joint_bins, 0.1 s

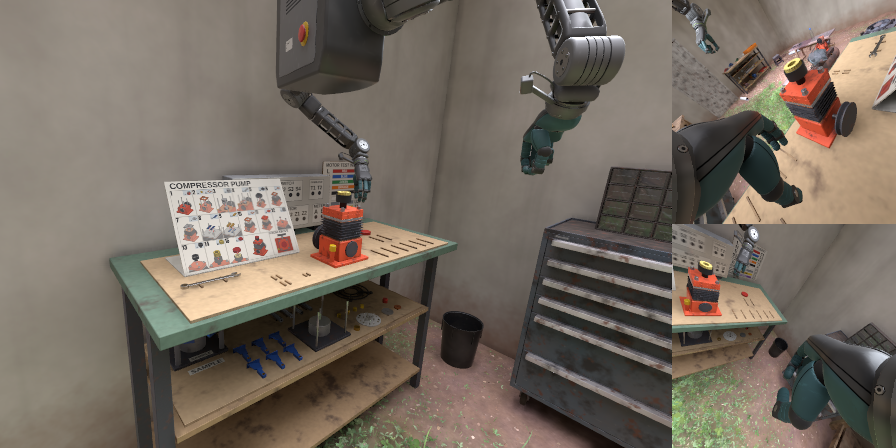R joints 116 -3 133 133 101 80 5, 295 -379 382, 0 1 -100, 65 76 0, 7, tips 17 31 106, 18 62 107, 7 44 74, -10 40 66. L joints 32 74 -71 94 115 -57 -105, 337 364 210, -1 0 -100, 23 97 0, 66, tips 15 -6 125, 23 -87 125, 7 -88 126, -10 -40 66. Torso joints 700. Base. Camera -367 -807 425, 45 86 -24, 89 -44 6

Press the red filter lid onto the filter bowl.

128 128 128 128 128 128 128 16 128 128 128 128 128 128 128 128 128 128 128 128 123 124 130 115 138 138 130 175 128 128 128 128 128 128 128 128 128 128 128 128 128 128 128 128
